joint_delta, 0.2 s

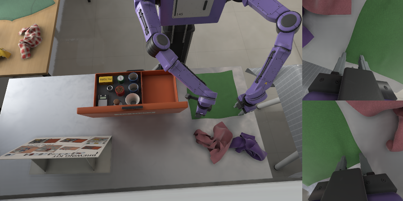R joints 83 -5 65 46 -54 -81 3, 574 28 27, -1 0 -100, 94 -34 0, 41. L joints 96 35 50 75 -54 -66 -23, 576 259 25, 0 -1 -100, -96 -28 0, 40. Torso joints 836. Base. Camera 958 -258 1111, -40 2 -92, 7 100 -1

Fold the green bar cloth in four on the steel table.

R490494495485495509491500 L494497498495496508497500
